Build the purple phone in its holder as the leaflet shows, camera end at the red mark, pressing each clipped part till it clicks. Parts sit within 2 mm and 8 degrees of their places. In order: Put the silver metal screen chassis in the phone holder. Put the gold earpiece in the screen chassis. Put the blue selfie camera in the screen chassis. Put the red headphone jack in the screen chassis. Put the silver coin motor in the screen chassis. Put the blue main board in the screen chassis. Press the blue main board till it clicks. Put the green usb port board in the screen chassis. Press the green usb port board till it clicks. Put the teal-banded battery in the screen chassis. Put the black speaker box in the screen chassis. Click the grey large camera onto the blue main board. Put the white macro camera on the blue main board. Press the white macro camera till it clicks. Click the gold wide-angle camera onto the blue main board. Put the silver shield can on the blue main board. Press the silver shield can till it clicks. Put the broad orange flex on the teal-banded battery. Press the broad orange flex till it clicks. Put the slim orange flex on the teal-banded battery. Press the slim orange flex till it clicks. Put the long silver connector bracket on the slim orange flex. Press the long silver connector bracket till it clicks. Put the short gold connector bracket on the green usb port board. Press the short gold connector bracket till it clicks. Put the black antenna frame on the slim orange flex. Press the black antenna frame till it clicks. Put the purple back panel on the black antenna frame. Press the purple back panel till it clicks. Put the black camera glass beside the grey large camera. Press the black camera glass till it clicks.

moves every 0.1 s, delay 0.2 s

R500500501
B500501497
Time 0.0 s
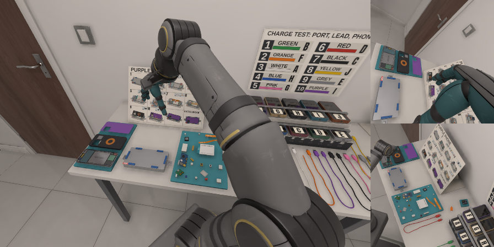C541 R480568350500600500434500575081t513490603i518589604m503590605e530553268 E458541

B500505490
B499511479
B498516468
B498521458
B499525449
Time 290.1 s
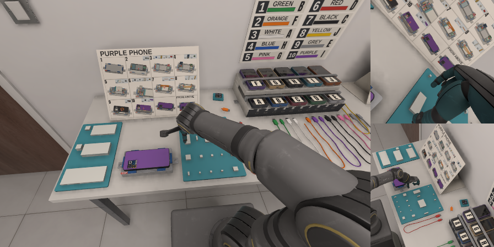C548 R499620346500600500492500600038t513505605i513574605m505536563e544547257 E495548

Rt500491500i500510500
Rt500487499i500513499
Rt500488498i500511498
hold
hold
Rt500498500
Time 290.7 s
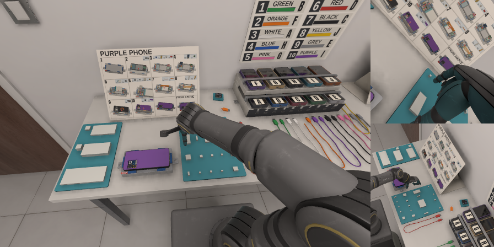C548 R499620346500600500492500600059t513491603i512589604m505536563e544547257 E495548

hold
hold
R510499504500501501500t500506502i500495502
R522498507500502501500t500510500i500488497
R537498512500503502500t500512496i500484491
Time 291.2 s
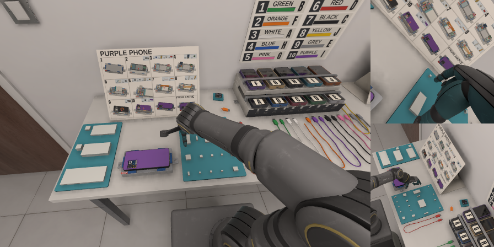C548 R500620346500600500492500600060t513490603i512588604m505536563e544547257 E495548

R549499515499504503500t500512489i500487487
R559500519499505504500t500510487i500492489
R564501521499506504500t500507491i500497495
R565501525500506503500t500504495i500498499
R562502529500506503500t500503499i500497499
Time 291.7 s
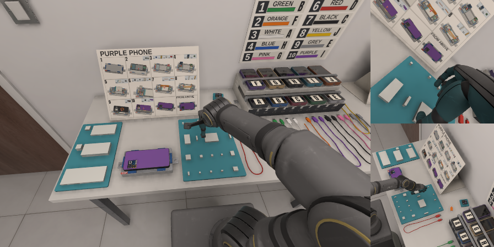C548 R525620354494600499500501600031t513509592i513568592m505536563e548548256 E495548

R552504533500505503500t500508499i501491498m500500498
R541505535500505503500t500501500i500498500m500500499
R532505536500504502500t500499499i499503500m499500500
R525503539501504501500i499505501m500500501
R518502542502504501500
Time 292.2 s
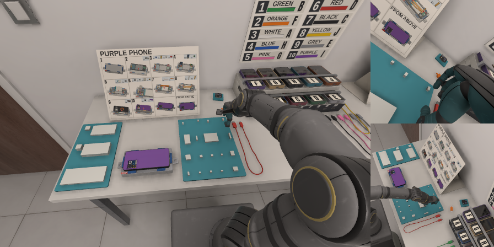C548 R543622366489599498507503600025t513513591i513565591m505536562e542547268 E495548

R514503545502504502500
R509507552502504503500
R505510560501505504500
R500511567501506505500
R497512569501506505500
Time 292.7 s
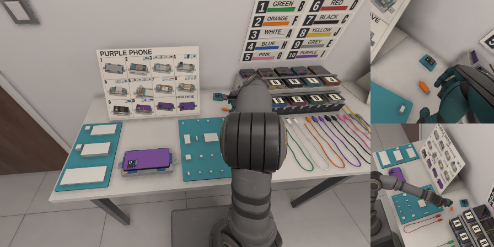C548 R550623388486599500513501599028t513511590i513567591m505536562e525555293 E495548

R496512564501506504500
R497513557502505504500
R497512545502504504500
R498509534502503503500
R499505521
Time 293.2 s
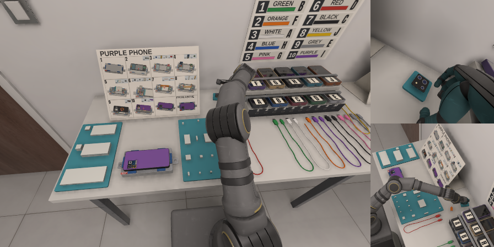C548 R549629415481598502521502598028t513511590i513567591m505536562e527574315 E495548

R500502510501502501500
hold
hold
hold
R500499500
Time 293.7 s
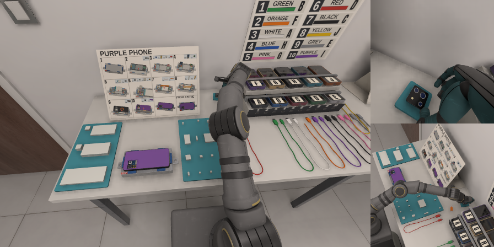C548 R548631421479598503523502597028t513511590i513567591m505536562e529579319 E495548

hold
R500499499
hold
hold
R500499500
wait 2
R499502501500499500500
R497504502
R494507503500498500500
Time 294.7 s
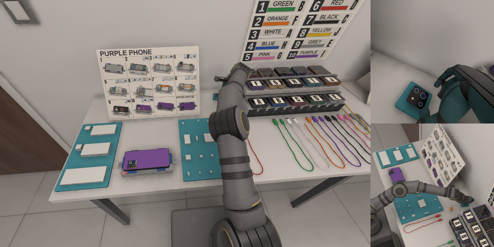C548 R548630420479598503523501597028t513511590i513567591m505536562e529579319 E495548

R492508503
R494509502
R496509502500499500500e496506502
R499508501
R499506500
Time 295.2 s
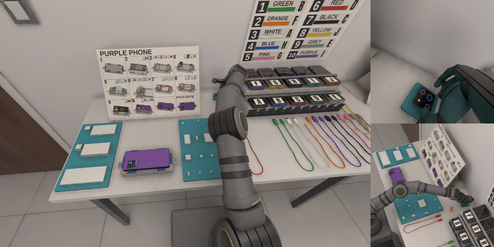C548 R545634422479598503521501598028t513511590i513567591m505536562e528581320 E495548

hold
R500501500
hold
Rt500502500i500497500
Rt501505500i501495500
Ri501495500
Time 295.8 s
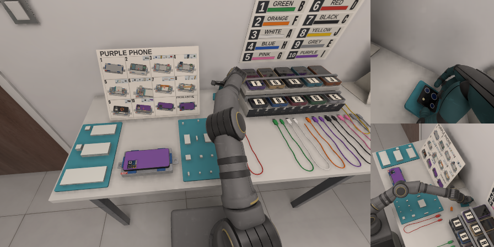C548 R545636422479598503520502598028t513511590i513567592m505536562e528582320 E495548

Rt501504500i501495500
Ri500495500
Ri500495500
Rt500501500i500495500
Rt499499500i500499500
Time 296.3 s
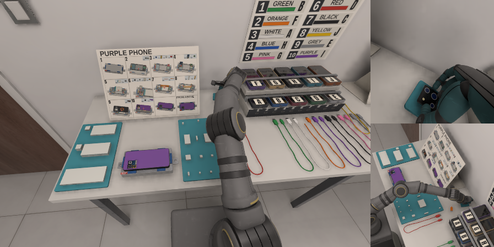C548 R545636422479598503520502598019t514517591i514559592m505536562e528582320 E495548

Rm500500499
Rt500500499i500500499m500500498
Rt500502499i500497499
Rm500500498
Rt500502500
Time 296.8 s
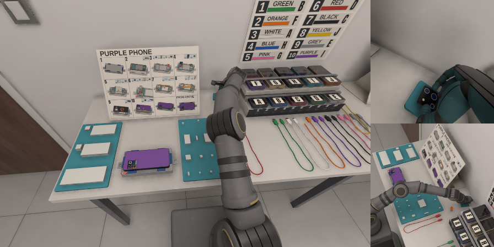C548 R545636422479598503520502598019t513516590i514558591m505536561e528582320 E495548

hold
Rm500500499
hold
hold
R501501500
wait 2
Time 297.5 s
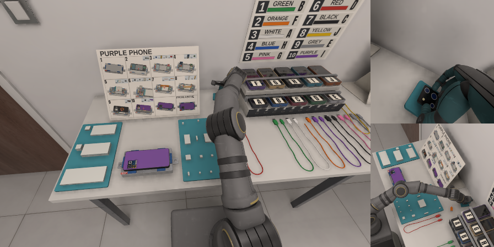C548 R545636422479598503520501598018t514517591i514558592m505537559e528582320 E495548

R500500500
R500498500
R500495500
R501492500
R501493500
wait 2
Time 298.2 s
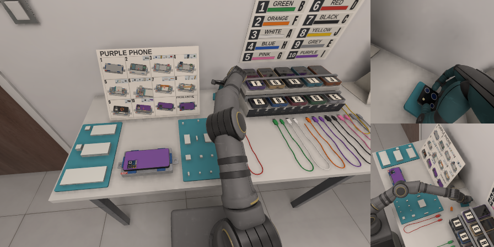C548 R545634422479598503520502598018t514517591i514558592m505537559e528581320 E495548

hold
R500496500
R500493498500499500500
R500490491500494500500
R499489481500488500500
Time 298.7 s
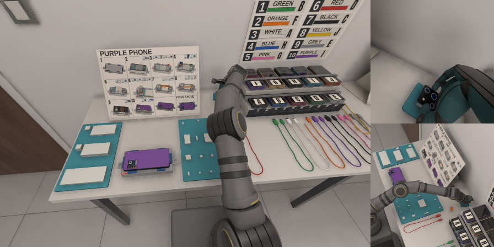C548 R545633422479598503520501598018t514517591i514558592m505537559e528581320 E495548

R497486468500479500500
R495484457500472500500
R494488448500466500500
R493494443499462500500e511471475
R492498440499460500500e510477478
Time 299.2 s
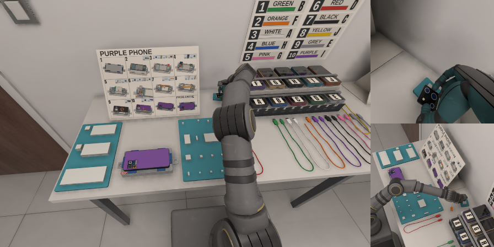C548 R543627404481598495481501598018t514517591i514558592m505536559e530568311 E495548

R489499440499459500500
R484499441499459500500
R479499444499459500500
R472499447499459500500
R466499449499459500500
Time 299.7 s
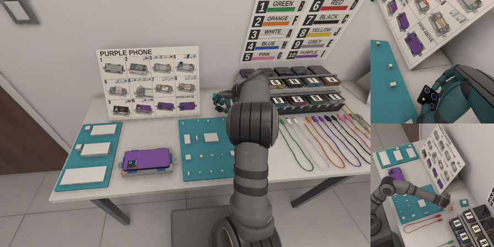C548 R537627380487598486432501573018t514517591i514558592m505536559e534559301 E495548

R461499452499459500500
R458498454499459500500
R455498458498459500500
R452498460499459500500
R450499463499459500500
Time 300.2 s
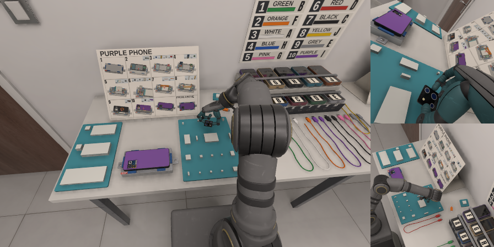C548 R518626357499598481401502512018t514517591i514558592m505536559e532554294 E495548

R449499464499460500500
R448500466499460500500e480502498
R447500468500460500500
R446500469500460500500
R446501469500460500500
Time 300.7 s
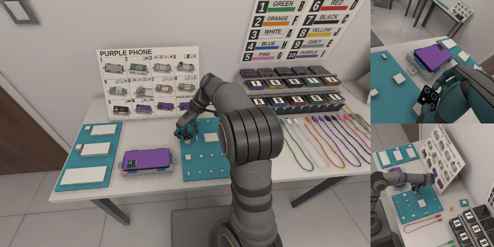C548 R497626343510598484410502456018t514517591i514558592m505536559e524554292 E495548

R446501469500460500500
R446502469500460500500
R447501469500460500500
R448501470499461500500
R453502472499465501500
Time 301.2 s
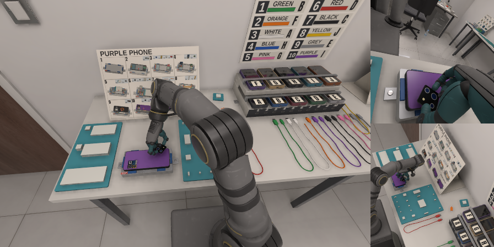C548 R470627328519598495459503409018t514517591i514558592m505536559e513559293 E495548

R459504476500469501500
R468504481500476501500
R476503486500482501500
R487503492500490500500
R495504497
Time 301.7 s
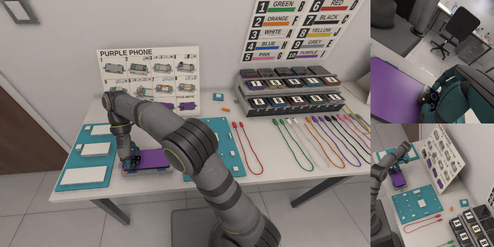C548 R455628319519598502498502400018t514517591i514558592m505536559e501567294 E495548

R500503500
hold
hold
hold
hold
hold
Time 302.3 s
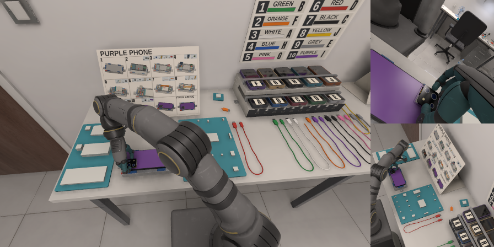C548 R453629318519598503501502400018t514517591i514558592m505536559e500568294 E495548

hold
hold
R502500500500499500500
R503501500501499500500e498499496
R503501500501499500500
R502501501
R501501501
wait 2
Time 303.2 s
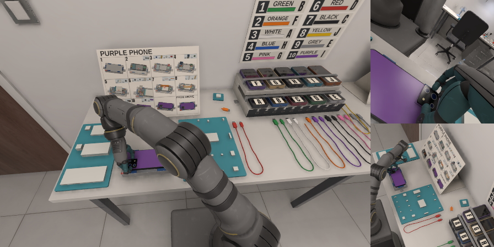C548 R454630319519598504502503400018t514517591i514558592m505536559e499568293 E495548

R501500500
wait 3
Ri500499500
Rt500500499i500499500
Rt500499500i500501500
Rt500498500i500502500
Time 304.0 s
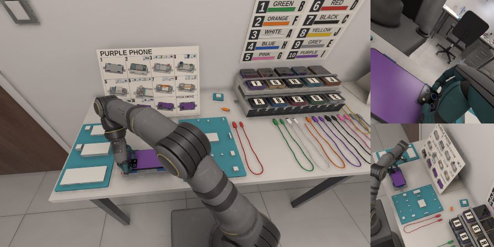C548 R454630318519598504502503400018t514517591i514558592m505536559e499568293 E495548

Rt500497501i500503500
Rt499496500i499504500
Rt499496500i499507500m500500501
Rt499499500i499505500m500500502
Rm500500503
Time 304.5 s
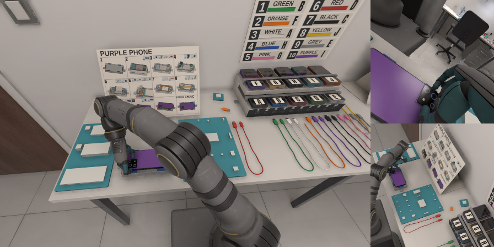C548 R454630318519598504502503400026t513512591i513564592m505536559e499568293 E495548

Rt500501500
hold
R501497501
R500494501
R498491500
R496490500
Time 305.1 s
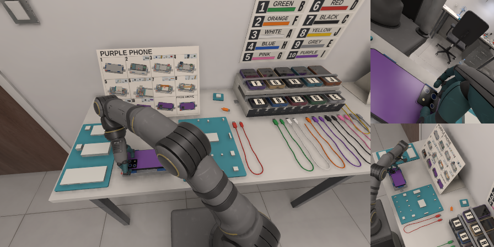C548 R454629319519598504502503400026t513513591i513566592m505536562e500568293 E495548

R495491500
R496493500
R498496500
hold
hold
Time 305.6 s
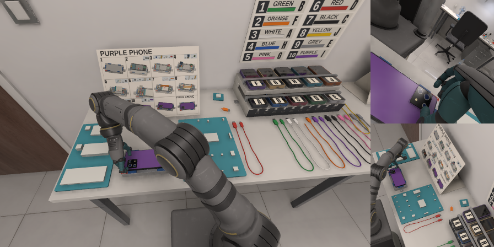C548 R452626318519598504502503400026t513513591i513566592m505536562e499568293 E495548

hold
R501500500500500501500t501506500i501494500
R502502500500499503500t502511500i502488500
R504503500501499505500t502511500i502488500
R505504500501499506500i501494499
R506505500501500507500t500504499i500497499
R505505500501500506500t499499499i500497499
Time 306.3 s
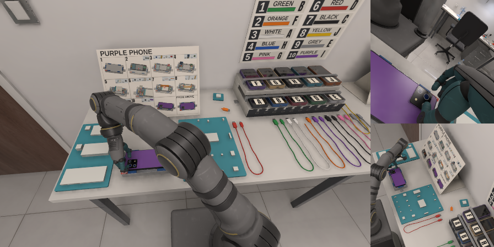C548 R453627318515599505503504400010t515523591i515554592m505536562e501566293 E495548

R504504501t500501497i502490496m500500499
R502503501500500502500t500499500i500500501m500500501
R501503501t501502500i500498500m500500501
R501503500t500501501i498505502
R501505500i499503501
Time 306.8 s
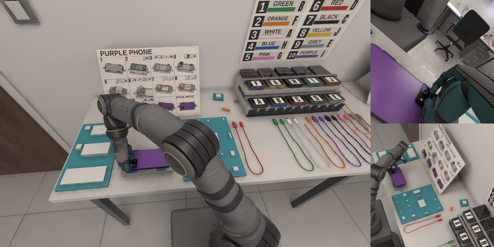C548 R454629319509599505503505400006t514525590i515550591m505536562e503564292 E495548

R501507500
R501508500
R501510500
Rt500500501
Ri499503503
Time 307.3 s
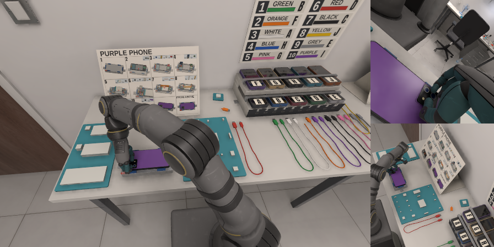C548 R453631318508600505503505400005t515526589i515551589m505536563e503564292 E495548

Ri499503502
Rt500504500i500499501m500500498
Rt501507498i501496499m500500497
R501507501t501508498i501494499m500500498
R501502502t500503500i500498501
R501497502t500494503i499505503m500500501
R501492502t499489505i498511504m500500502
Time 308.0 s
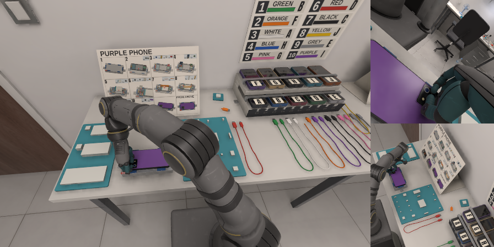C548 R453631319509599505503505400000t515532587i516547588m506536560e502564293 E495548

R501488500t499494502i498507503
R503483497t499492501i498508502
R506479494t499489500i499510500
R510473490t498488501i499512500
R513467487t499491500
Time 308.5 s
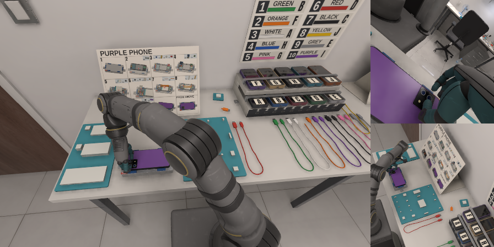C548 R454626317509599505503505400016t514519591i514560592m506536562e504563291 E495548

R514465486
R513468486t499498499
R511475489t500499500
R509482492t500499500
R506490496
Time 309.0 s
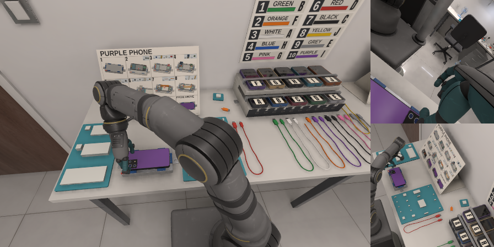C548 R459612312508599506503505400029t512511591i513568591m506536562e511556285 E495548

R503495498
hold
hold
hold
hold
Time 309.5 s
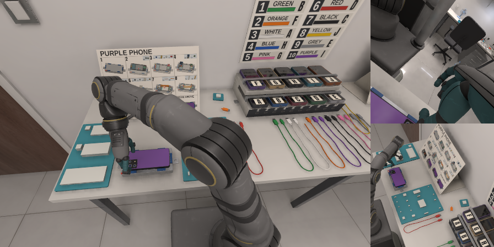C548 R461609310509599505503505400030t513510591i513568591m506536562e512555284 E495548

hold
hold
hold
hold
hold
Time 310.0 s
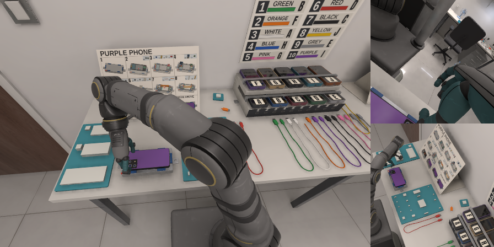C548 R461609310509599505503505400030t513510591i513568591m506536562e512555284 E495548

done
